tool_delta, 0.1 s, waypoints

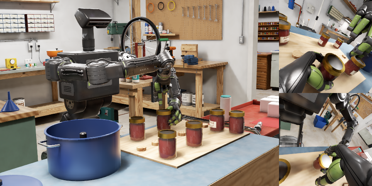R 83 334 1667, 0 100 -1, -10 1 99, 85, tips 15 -4 125, 24 96 126, 6 97 125, -10 41 66, -21 39 60. L 111 444 1723, -70 44 -57, -64 -1 77, 65, tips 13 -8 124, 24 -88 126, 6 -89 125, -10 -40 63, -21 -40 57. Base. Camera 1383, 0 17 98, 100 3 0

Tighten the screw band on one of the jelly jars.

R499500501500500501499t500500500i500500500m500500500r500500500l500500500 L512495506484500508486t505458490i499523497m500521496r500500498l500500498 B500500500
